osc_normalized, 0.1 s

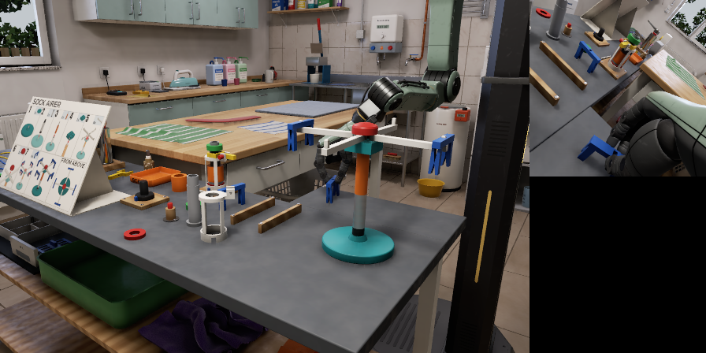R 257 320 64, 0 0 -100, 99 11 0, 9, tips 19 42 148, 31 70 150, 8 71 150, -13 49 72. Base. Camera -190 1375 402, 52 -81 -28, -84 -54 0

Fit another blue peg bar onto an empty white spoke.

[0.000, 0.000, 0.038, 0.000, 0.000, 0.000, 1.00, 0.000, 0.000, 0.000, 0.000, 0.000, 0.000, 0.000, 0.000, 0.000, 0.000, 0.002, -0.011, 0.000, 0.000, 0.000]
